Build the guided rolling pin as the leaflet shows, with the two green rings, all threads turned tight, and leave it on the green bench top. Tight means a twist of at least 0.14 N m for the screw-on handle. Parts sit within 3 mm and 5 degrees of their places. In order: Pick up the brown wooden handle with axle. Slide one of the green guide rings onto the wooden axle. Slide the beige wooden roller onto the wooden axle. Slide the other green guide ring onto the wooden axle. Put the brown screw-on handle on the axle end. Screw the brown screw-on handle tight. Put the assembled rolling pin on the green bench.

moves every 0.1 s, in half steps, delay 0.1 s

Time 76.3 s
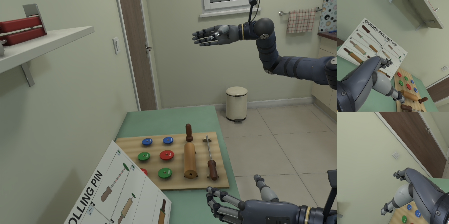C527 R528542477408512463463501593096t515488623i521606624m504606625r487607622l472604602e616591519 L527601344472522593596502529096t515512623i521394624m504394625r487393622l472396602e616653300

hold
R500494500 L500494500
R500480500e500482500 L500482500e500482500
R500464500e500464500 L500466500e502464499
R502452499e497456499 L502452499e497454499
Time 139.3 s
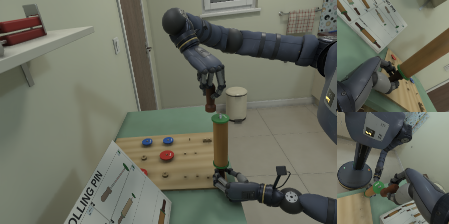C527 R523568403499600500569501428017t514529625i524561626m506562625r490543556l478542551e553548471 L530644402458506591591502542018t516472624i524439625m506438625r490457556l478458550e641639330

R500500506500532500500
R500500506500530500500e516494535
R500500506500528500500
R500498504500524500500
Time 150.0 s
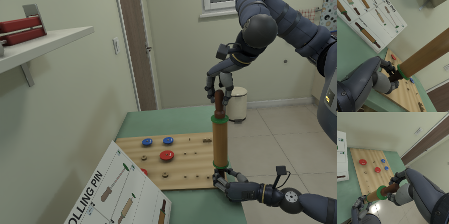C527 R530575403499600500440499580022t514528624i524566625m505566625r490543556l478541551e566512459 L530644402458506591591502542018t516471624i524438625m506438625r490457556l478458550e641639330

R501500502499428498500m500501500e513506561
R501502502500404500500r500499501l500499501
R501500502500392500500t501499500m500501500r500497503l501498503
R500500500499390498500m501501500r500498506l500498505e518550607
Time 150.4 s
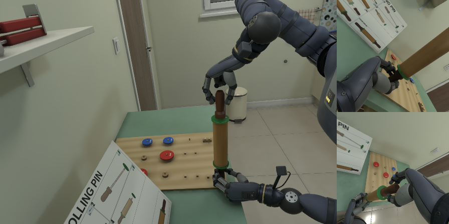C527 R530575403500600501409499541028t514525624i524569625m505568625r490542556l478541551e568514471 L530644402458506591591502542018t516471624i524438625m506438625r490457556l478458550e641639330

R498500501499390498500t501499500i499501500r500499504
R498500501500392500500r500500503
R498500501498398501500r500500502l501500502e511566567
R498502501497404499500r500500502
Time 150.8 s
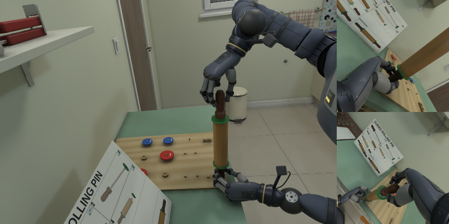C527 R530575403500600502404501471030t515524624i524569625m506569625r490540561l478539556e571527491 L530644402458506591591502542018t516471624i524438625m506438625r490457556l478458550e641640329

R500500500497406499500r500500502l501500502e487576528
R497500499499404498500r500500502l500500502e466602507
R498502501499400498500r500500502e457598482
R498504501499394498500r500500502
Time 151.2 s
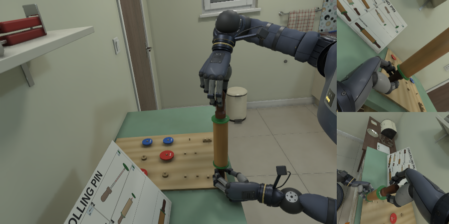C527 R530575403500600501456501410030t515524624i523570625m506569625r490540564l479539558e568543497 L530644402458506591591502542018t516471624i524438625m506438625r490457556l478458550e641639330

R497500499500396500500t500504500i500496500m500496500
R499500498500414500500
R499500498500438500500t500504500i500496500m500496500
R500500500500468500500t500504500i500496500m500496500
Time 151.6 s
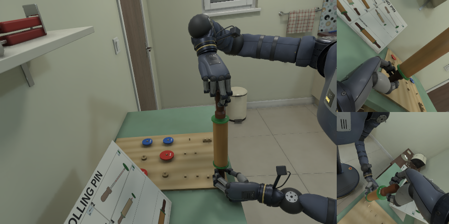C527 R530575403500600500527500404024t515527624i523567625m506566625r490540566l479539559e559555487 L530644402458506591591502542018t516471624i524438625m506438625r490457556l478458550e641640329

R500500500i500496500m500496500
Rt500499500i500495500m500501500
Rt500503499i500499499m500499499
Rt501510498i500498499m500497499r500500498l500500499
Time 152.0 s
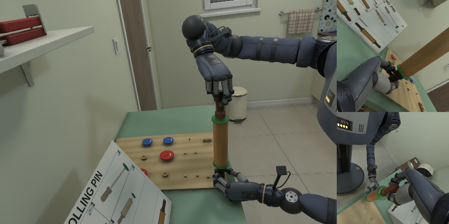C527 R530575403500600500540500409021t515528625i524563626m506564625r490540566l479539559e557556484 L530644402458506591591502542018t516471624i524438625m506438625r490457556l478458550e641640329

Rt501512497i500498499m500495499r500500497l501500497
Rt500508498m500497499
Rt500508498i499496499m499495498r500500497l501501497
R500500500500504500500i499495499r500500497
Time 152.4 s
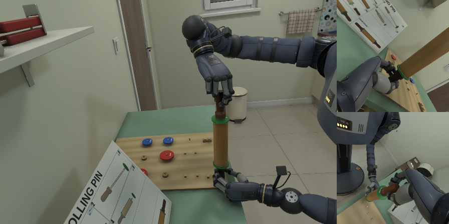C527 R530575403500600500540500408019t515530624i524564625m507564625r491540563l479539557e557556484 L530644402458506591591502542018t516471624i524438625m506438625r490457556l478458550e641640329

R500500500500524500500t501510497m500494498l500500498
R498500501500550500500r500500497l500500498e523486538
R498500501500580500500i499495498l500500498
R501500502501600502500t502511497r499501497l500501498
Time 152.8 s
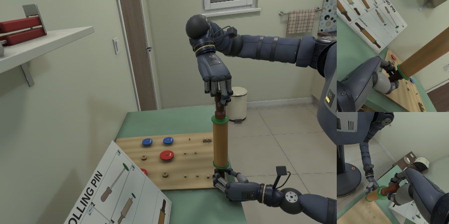C527 R530575403500600501522501403018t515530624i524563625m506564625r491540560l479540554e559554488 L530644402458506591591502542018t516471624i524438625m506438625r490457556l478458550e641640329

R500500500499602503500t502513497i499494499m499494498l500501498e545440545
R499500498498598501500t502514497i499494499m499493498
R499500498498596501500t503514496r500501499l500501499
R500500500500596500500i499494498
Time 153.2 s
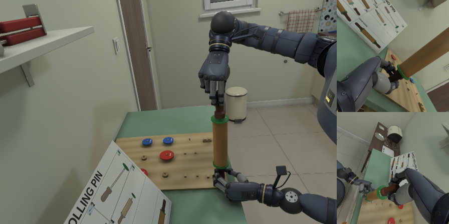C527 R530575403499600501459501409018t515530624i524563625m506564625r490541558l479541552e568543497 L530644402458506591591502542018t516471624i524438625m506438625r490457556l478458550e641640329

R500500500500598500500r500501499l500501499
R499500498498604501500e491430443
R499500496498606501500
R499500498500608500500t502513496m500493497r500502499e485428405
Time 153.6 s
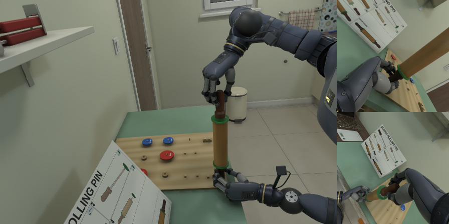C527 R530575403500600500405500469017t515531624i524563625m506563625r490542556l478542551e569530491 L530644402458506591591502542018t516471624i524438625m506438625r490457556l478458550e641639330

R499500498502612499500e489430393
R499500498502612499500
R499500498502602499500e490462403
R500500500502580499500e504460421
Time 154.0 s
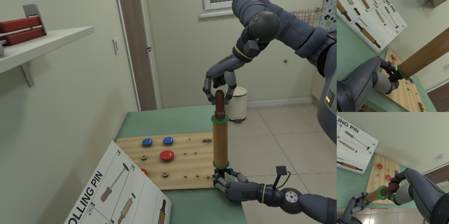C527 R530575403499600500408499539017t515530624i524563625m506563625r490543556l478542551e566517470 L530644402458506591591502542018t516471624i524438625m506438625r490457556l478458550e641640329

R501500502500552500500t501507498i499496499m500496499
R500498500500524500500t500501500i500499500m500499500
R500500500499508498500t500499500i500502500m500501500
Rt500498500i500503500m500503500 Lt497484495i499508498m500510495
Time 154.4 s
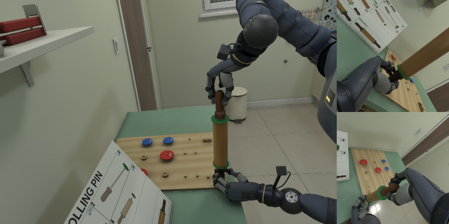C527 R530575403499600500439499580019t515529624i524563625m506563625r490543556l478542551e566512459 L530644402458506591591502542018t516471624i524438625m506438625r490457556l478458550e641639330

R500500500500490500500t501497500i500504500m500504500
R500500500502466499500t501496500i500504500m500505500r500499502l500499501e509498522
R500500500502440499500i500503500r500498504l500498504
R500500500499414498500t500498500i500502500r500496505l501497504
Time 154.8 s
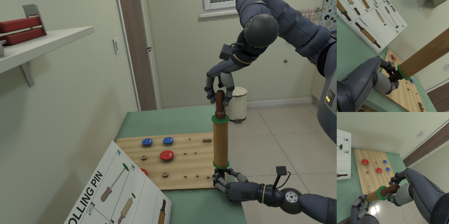C527 R530575403500600501432499573026t515526624i524568625m506568625r490543556l478542551e567512461 L530644402458506591591502542018t516472624i524438625m507438625r490457556l478458550e641639330

R499500503499396498500r500498506l501499505e515528599
R499500503500390500500r500500504
R501500502500390500500r500501503l500500503
R500500500499392498500r500500502l500499502e516566592
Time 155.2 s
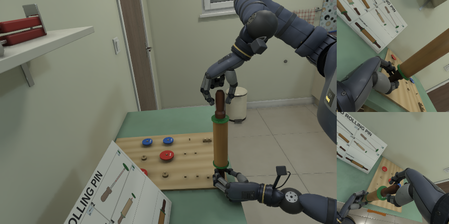C527 R530575403500600501400500509030t515524624i524569625m506570625r490540563l479540557e569517479 L530644402458506591591502542018t516472624i524439625m507438625r490457556l478458550e641639330

R498500501497396499500r500500502l500500502
R498500501497402499500r500500502
R498502501497406499500
R497500499499404498500e473590515
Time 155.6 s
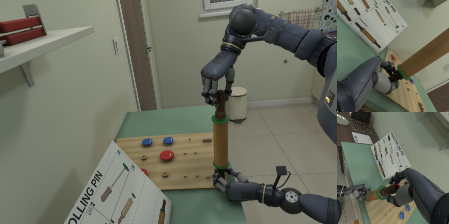C527 R530575403500600501423501436030t515524624i524569625m506570625r490540565l478539559e571532496 L530644402458506591591502542018t516472624i524439625m507438625r490457556l478458550e641640329

R497500499500402500500e458604491
R497502499499398498500
R498502501499392498500t500502500i500498500m500498500
R499500498500404500500t500505500i500495500m500495500
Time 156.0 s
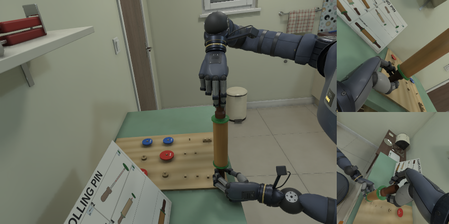C527 R530575403500600501485501401030t515524624i524570625m506570625r490540566l478540559e564551494 L530644402458506591591502542018t516472624i524439625m507438625r490457556l478458550e641639330

R499502498500428500500i500495500
R500500500500458500500t500505500i500494500m500495500e481504469
R500500500500484500500t500504500i500494500m500495500
Rt500499500i500499500m500495500
